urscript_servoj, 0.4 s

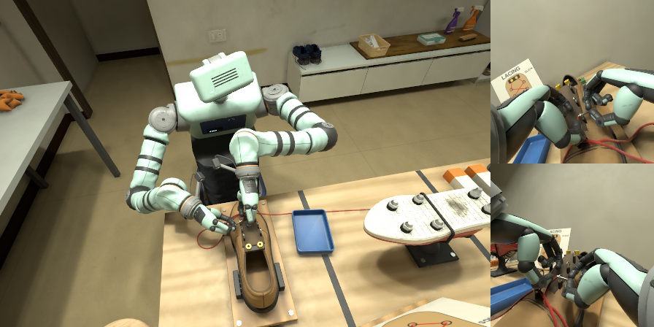R joints 76 41 -15 106 67 -58 72, 697 -38 97, 22 83 -50, 89 3 45, 0, tips 15 32 90, 16 44 91, 6 37 56. L joints 119 43 -57 96 80 -107 122, 690 -15 104, 30 -26 -92, -95 -17 -26, 10, tips 14 -23 91, 14 -56 92, 5 -36 62. Torso joints 23. Base. Camera 1032 -51 705, -67 10 -74, 21 98 -6
servoj([1.3314, 0.7142, -0.2580, 1.8434, 1.1650, -1.0138, 1.2638]) # right
rq_move(255) # right
set_thumb([0.015, 0.032, 0.090]) # right
set_index([0.016, 0.044, 0.091]) # right
set_middle([0.006, 0.037, 0.056]) # right
servoj([2.0799, 0.7462, -0.9925, 1.6813, 1.3989, -1.8715, 2.1254]) # left
rq_move(222) # left
set_thumb([0.014, -0.023, 0.091]) # left
set_index([0.014, -0.056, 0.092]) # left
set_middle([0.005, -0.036, 0.062]) # left
set_torso([0.023])
set_base([0.000, 0.000, 0.0000])

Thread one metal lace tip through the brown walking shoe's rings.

servoj([1.3562, 0.8724, -0.2013, 1.8407, 1.3404, -1.0709, 1.2331]) # right
rq_move(254) # right
set_thumb([0.015, 0.034, 0.089]) # right
set_index([0.016, 0.042, 0.090]) # right
set_middle([0.006, 0.037, 0.057]) # right
servoj([2.1241, 0.7580, -0.9719, 1.6665, 1.4605, -1.9073, 2.1170]) # left
set_base([0.000, 0.000, 0.0005])
